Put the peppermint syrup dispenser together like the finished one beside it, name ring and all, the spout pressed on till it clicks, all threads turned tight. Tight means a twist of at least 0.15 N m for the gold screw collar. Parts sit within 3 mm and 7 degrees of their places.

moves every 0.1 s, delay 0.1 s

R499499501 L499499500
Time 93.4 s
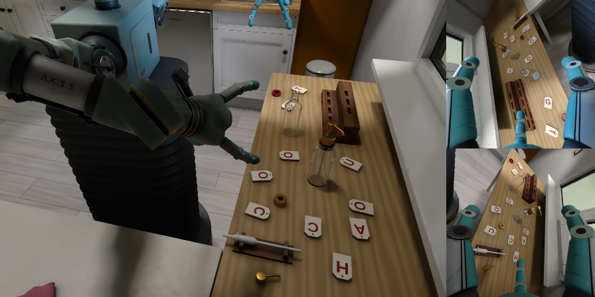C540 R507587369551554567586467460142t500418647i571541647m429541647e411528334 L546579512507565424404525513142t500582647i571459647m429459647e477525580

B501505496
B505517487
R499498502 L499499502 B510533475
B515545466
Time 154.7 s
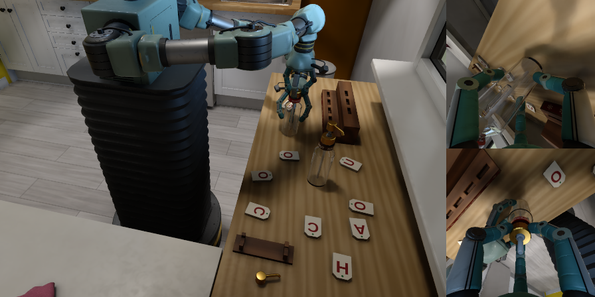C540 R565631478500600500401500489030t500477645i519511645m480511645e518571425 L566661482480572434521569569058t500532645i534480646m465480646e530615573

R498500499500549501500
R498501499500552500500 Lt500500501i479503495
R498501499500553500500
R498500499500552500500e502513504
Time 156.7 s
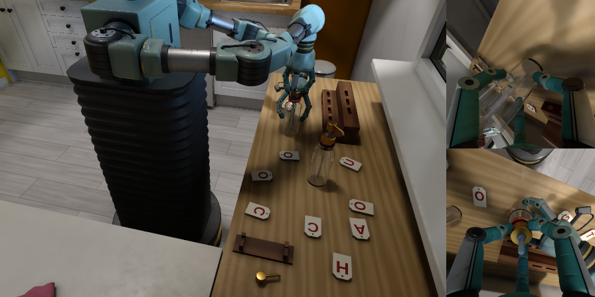C540 R564631478500600500541500591030t500477645i523507645m484516644e518580426 L566660482479572434521569569058t500532645i533483645m464477647e530614573

Ri468494484m517475486
Li481498496
R498499499500500500500t500516492i475492487m516481488 Lm522511493
R498498499500497500500t500506498i490498497m506493497 Lt500498500
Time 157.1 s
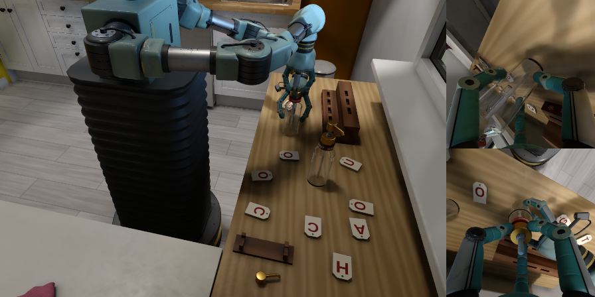C540 R565631478500600500534500594030t500477645i522509645m482514645e518580426 L566660482478572434521569569058t500532645i533484645m463478647e530614573

R498498499500493500500t500499500i501500500m500501500 L499499500
R498498499500492500500t500498500i502501500m499501500 L499499500m523511492
R498498499500494500500t500497500i503502500m498501500
Rt500497500i503502500m497501500 Lm522509493
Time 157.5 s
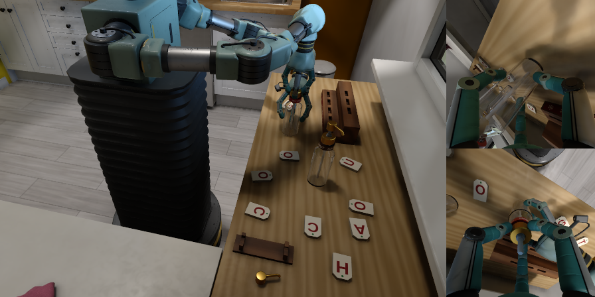C540 R565631478500600500528500596034t500475645i523509646m481517645e518579426 L566660482479572434521569569058t500532645i532482645m463480646e530614573

R498496499t500498500 Lm521508494
R498486499 Li482500496
R498471498500499499500 Li482501496m522507494
R497454492499498494500
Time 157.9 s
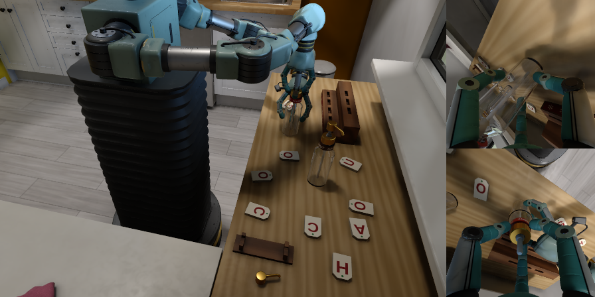C540 R565630478499600500526500597040t500472645i526510646m478518646e518578426 L566660482479572434521569569058t500532645i533481646m463481646e530614573

R495443484497495487500t500501501i496503501m499496501 Lm523508493
R491449469494492479500t500500501i496503500m499496500
R488462456491489473500t500504499i491498498m505493498 Li481502495m523507493
R485478443489486471500t500500501i499500500m500499500
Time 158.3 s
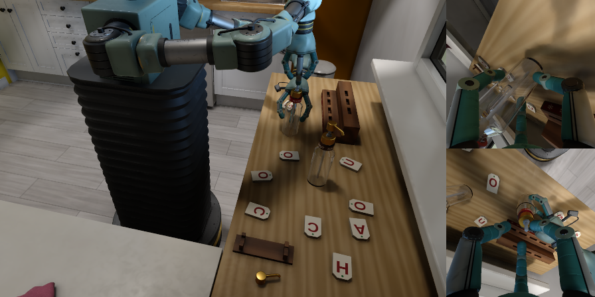C540 R564614474512599497521501598039t500473646i524513646m477515646e517567419 L566660482479572434521569569058t500532645i533481646m463481646e530614573

R483491433488484472500t500505499i494496498m506496499 Lm522506494
R480502426487483476500t500500501i502501501m498501502e467497424
R479511424487484483500e461502424
R478516424488485489500 Lt500499500
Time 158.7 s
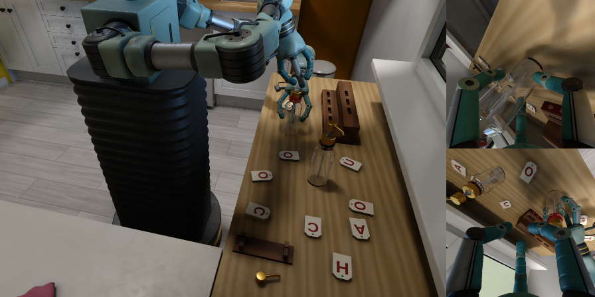C540 R560609452545589489505510599030t500476646i519511645m480512645e508564394 L566660482479572434521569569058t500532645i533481646m463481646e530614573

R478520425490486496500
R478523425491487501500
R478524426493487506500
R478526426494488509500
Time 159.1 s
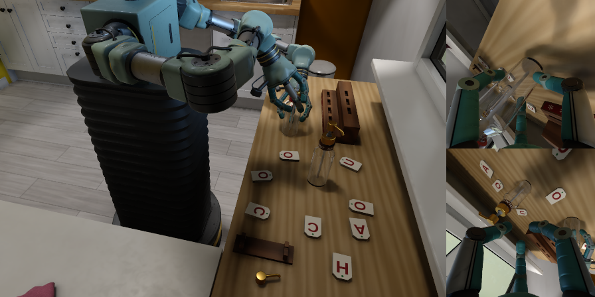C540 R553615426555582487489523597035t500475647i522512646m478513647e492567370 L566660482479572434521569569058t500532645i533481646m463481646e530614573

R478527427496489512500 Lm523505494
R478527427497489514500e448511466
R478528428498490516500 Lm522505494
R479528429499490517500
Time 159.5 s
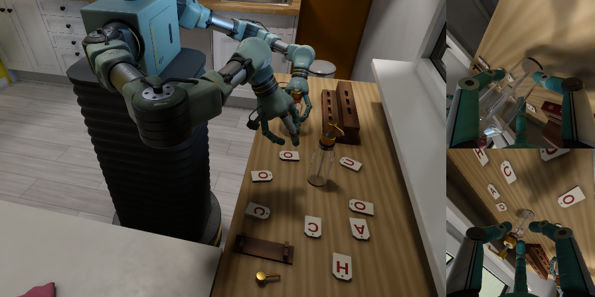C540 R545625401546588489473526593035t500475647i522512646m478513647e472573354 L566660482479572434521569569058t500532645i533481646m464481646e530614573

R478530429500491518500
R478530430501491519500
R478530430502492519500 Li482503496
R478530430503492518500
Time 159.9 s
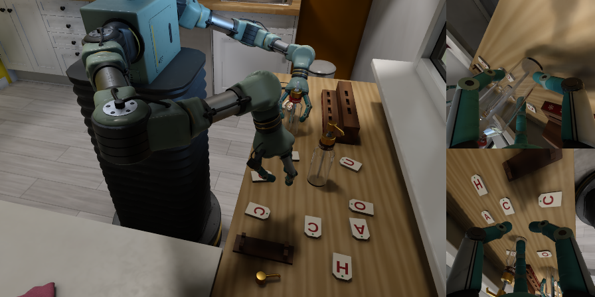C540 R537635377527596493458518589035t500475647i522512646m478513647e458575348 L566660482479572434521569569058t500532645i533481646m463481646e530614573

R477531430503493516500 Lt499499500m523505494
R477531432502494514500 Li481503495
R477530434501496511500 Lm523505493
R479526441501497508500 Lt499499500
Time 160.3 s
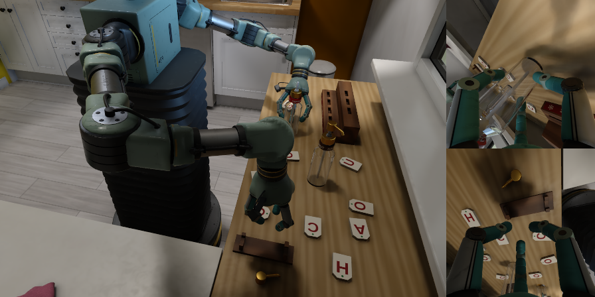C540 R529647353508600499448505585035t500475647i522512646m478513647e454578346 L566660482479572434521569569058t500532645i533481646m464481646e530614573

R482522451 Lt499499500m523505494
R488515467500499502500 Lt499499500m522505494
R493507483
R497501494 Lm522504494
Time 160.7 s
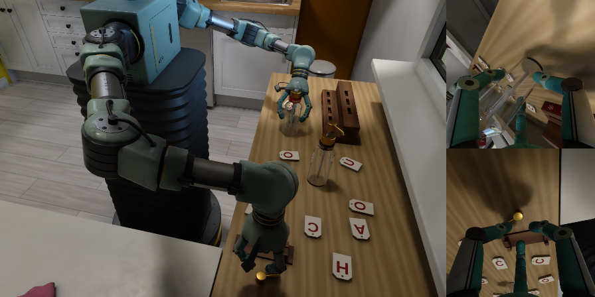C540 R522655335500600501446499584035t500475647i522512646m478513647e453581346 L566660482479572434521569569058t500532645i533481646m464481646e530614573

Lt499499499
Lt499499499
Lt499500500
Lt499500500
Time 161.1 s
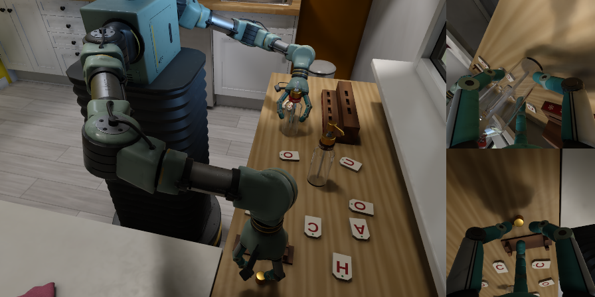C540 R521656333500600501446500584035t500475647i522512646m478513647e453581346 L566660482479572434521569569058t500532645i533481646m464481646e530614573

Lt499500500
Lt499499500
Lt499499500i481503495
Lt499499500
Lt499500500
Lt499500500
Lt499500500
R500498503 Lt499499500
R500497504 Lt499499500m523504494
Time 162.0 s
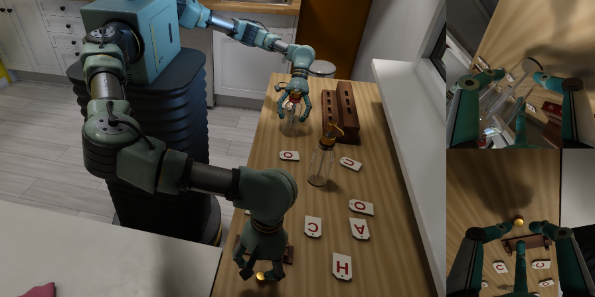C540 R521656333500600500446500584035t500475647i522512646m478513647e453581346 L566660482479572434521569569058t500532645i534481646m464481646e530614573

Lt499499500
Lt499500500
Lt499500500m522504494
Lt499500500
R499499501 Lt499499500
R501507502 Lt499499500
